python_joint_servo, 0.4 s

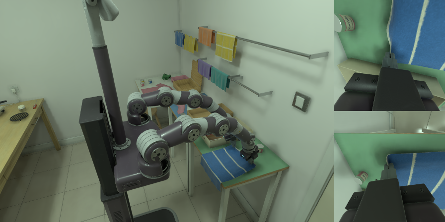R joints -10 81 10 43 0 27 90, 659 -78 42, 31 6 -95, -93 -17 -32, 2. L joints -9 82 7 46 0 27 -89, 653 93 39, 30 -5 -95, -94 15 -30, 2. Torso joints 789. Base. Camera -22 -773 927, 22 84 -50, 96 -29 -6
right.servo_j([-0.183, 1.422, 0.168, 0.745, 0.001, 0.480, 1.574])
right.gripper.move(0.002)
left.servo_j([-0.162, 1.426, 0.130, 0.811, -0.003, 0.463, -1.561])
left.gripper.move(0.002)
torso.move(0.789)
base.move(0.000, 0.000, 0.000)

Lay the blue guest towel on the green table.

right.servo_j([-0.183, 1.410, 0.175, 0.757, 0.002, 0.472, 1.574])
right.gripper.move(0.003)
left.servo_j([-0.163, 1.416, 0.136, 0.822, -0.004, 0.456, -1.559])
left.gripper.move(0.003)
